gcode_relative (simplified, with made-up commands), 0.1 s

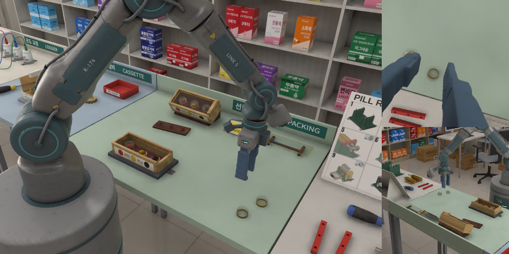R 379 -414 951, 0 1 -100, 100 -4 0, 43. Base. Camera -410 -631 1574, 76 40 -52, 47 -88 2

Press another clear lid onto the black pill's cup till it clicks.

G91 G1 X0.1 Y-15.2 Z-7.3 A-0.2 B0.0 C-1.4 S42.6
